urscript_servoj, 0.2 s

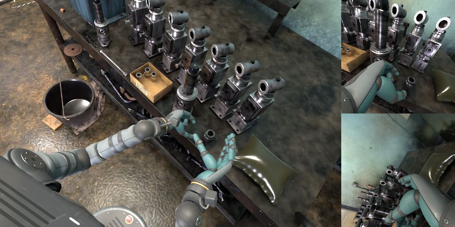R joints 16 20 -28 134 -8 -57 129, 488 -39 277, 62 78 5, 78 -61 -17, 96, tips 15 -12 123, 21 106 124, 4 106 125, -13 107 122, -28 104 102. L joints 20 12 -22 111 5 -67 79, 543 61 114, 43 -62 -65, -83 -56 0, 31, tips 15 -15 124, 15 -79 125, 6 -43 74, -10 -40 66, -21 -39 60. Torso joints 728. Camera 188 -86 817, 41 30 -86, 71 -69 10
servoj([0.2795, 0.3450, -0.4868, 2.3423, -0.1322, -0.9965, 2.2455]) # right
rq_move(0) # right
set_thumb([0.015, -0.012, 0.123]) # right
set_index([0.021, 0.106, 0.124]) # right
set_middle([0.004, 0.106, 0.125]) # right
set_ring([-0.013, 0.107, 0.122]) # right
set_little([-0.028, 0.104, 0.102]) # right
servoj([0.3466, 0.2142, -0.3757, 1.9338, 0.0795, -1.1739, 1.3848]) # left
rq_move(172) # left
set_thumb([0.015, -0.015, 0.124]) # left
set_index([0.015, -0.079, 0.125]) # left
set_middle([0.006, -0.043, 0.074]) # left
set_ring([-0.010, -0.040, 0.066]) # left
set_little([-0.021, -0.039, 0.060]) # left
set_torso([0.728])

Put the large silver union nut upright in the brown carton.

servoj([0.2777, 0.3463, -0.4868, 2.3433, -0.1321, -0.9946, 2.2457]) # right
servoj([0.4199, 0.2086, -0.4716, 1.7947, 0.0377, -1.1053, 1.4778]) # left
rq_move(171) # left
set_index([0.015, -0.080, 0.125]) # left
set_middle([0.006, -0.043, 0.075]) # left
set_ring([-0.010, -0.040, 0.065]) # left
set_little([-0.021, -0.040, 0.059]) # left
